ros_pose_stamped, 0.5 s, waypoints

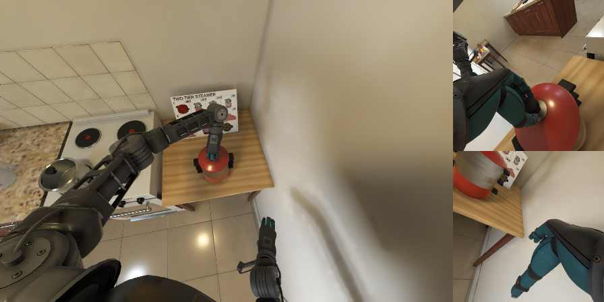R 267 -132 988, 16 -15 -98, 97 20 13, 96, tips 15 -12 123, 21 106 124, 4 106 125, -13 107 122. L 497 236 1052, 1 -1 -100, 96 27 1, 32, tips 14 -23 124, 24 -71 125, 6 -70 125, -10 -42 56. Base. Head 25 63. Camera 217 27 1750, 41 19 -89, 43 -90 0
right_pose: {position: {x: 0.2670, y: -0.1318, z: 0.9880}, orientation: {x: 0.631, y: 0.768, z: -0.006, w: 0.110}}
right_gripper: {position: 0.0960}
right_thumb: {thumb_x: 0.0150, thumb_y: -0.0120, thumb_z: 0.1231}
right_index: {index_x: 0.0211, index_y: 0.1057, index_z: 0.1242}
right_middle: {middle_x: 0.0040, middle_y: 0.1064, middle_z: 0.1253}
right_ring: {ring_x: -0.0125, ring_y: 0.1067, ring_z: 0.1216}
left_pose: {position: {x: 0.4966, y: 0.2355, z: 1.0518}, orientation: {x: 0.603, y: 0.797, z: -0.001, w: 0.007}}
left_gripper: {position: 0.0323}
left_thumb: {thumb_x: 0.0145, thumb_y: -0.0229, thumb_z: 0.1242}
left_index: {index_x: 0.0244, index_y: -0.0707, index_z: 0.1248}
left_middle: {middle_x: 0.0062, middle_y: -0.0698, middle_z: 0.1251}
left_ring: {ring_x: -0.0100, ring_y: -0.0422, ring_z: 0.0563}
base: {forward: 0.0000, left: 0.0000, turn_left: 0.000}
head: {pan: 0.441, tilt: 1.100}

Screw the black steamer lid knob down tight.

right_pose: {position: {x: 0.2670, y: -0.1318, z: 0.9879}, orientation: {x: 0.631, y: 0.768, z: -0.006, w: 0.110}}
right_index: {index_x: 0.0211, index_y: 0.1056, index_z: 0.1243}
right_ring: {ring_x: -0.0126, ring_y: 0.1067, ring_z: 0.1216}
left_pose: {position: {x: 0.4968, y: 0.2384, z: 1.0527}, orientation: {x: 0.129, y: 0.992, z: 0.000, w: 0.003}}
left_gripper: {position: 0.0405}
left_thumb: {thumb_x: 0.0153, thumb_y: -0.0188, thumb_z: 0.1242}
left_index: {index_x: 0.0243, index_y: -0.0741, index_z: 0.1248}
left_middle: {middle_x: 0.0062, middle_y: -0.0750, middle_z: 0.1251}
left_ring: {ring_x: -0.0100, ring_y: -0.0406, ring_z: 0.0620}
